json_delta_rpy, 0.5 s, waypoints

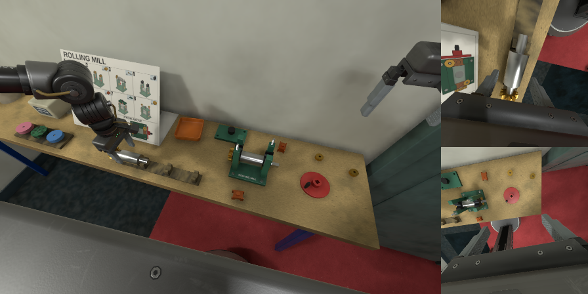R 454 -269 1227, 0 0 -100, 0 -100 0, 110. L 417 430 929, 0 0 -100, -100 8 0, 65. Base. Head 12 54. Camera 122 16 1483, 57 12 -81, 21 -98 0

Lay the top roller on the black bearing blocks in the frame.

{"right": {"position": {"x": -0.1, "y": -0.3, "z": 0.1}}, "left": {"position": {"x": 0.4, "y": -0.5, "z": -32.2}, "rotation": {"roll": 0.0, "pitch": -0.1, "yaw": 0.0}}}
